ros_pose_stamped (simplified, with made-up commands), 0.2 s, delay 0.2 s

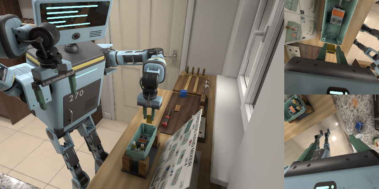R 328 -281 417, 0 0 -100, 0 -100 0, 110. L 480 73 183, 0 1 -100, -97 -23 0, 29. Base. Camera 870 -595 760, -47 73 -50, 83 55 2
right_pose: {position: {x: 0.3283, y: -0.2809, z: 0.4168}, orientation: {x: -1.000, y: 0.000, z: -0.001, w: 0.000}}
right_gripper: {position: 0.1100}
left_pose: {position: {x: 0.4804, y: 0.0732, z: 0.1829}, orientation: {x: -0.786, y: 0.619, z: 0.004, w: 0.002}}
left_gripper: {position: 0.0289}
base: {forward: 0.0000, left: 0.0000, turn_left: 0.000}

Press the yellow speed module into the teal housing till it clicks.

right_pose: {position: {x: 0.3286, y: -0.2811, z: 0.4166}, orientation: {x: -1.000, y: 0.000, z: -0.001, w: 0.000}}
left_pose: {position: {x: 0.4858, y: 0.0552, z: 0.1741}, orientation: {x: -0.786, y: 0.618, z: 0.004, w: 0.001}}
left_gripper: {position: 0.0005}
base: {forward: 0.0000, left: -0.0001, turn_left: 0.000}
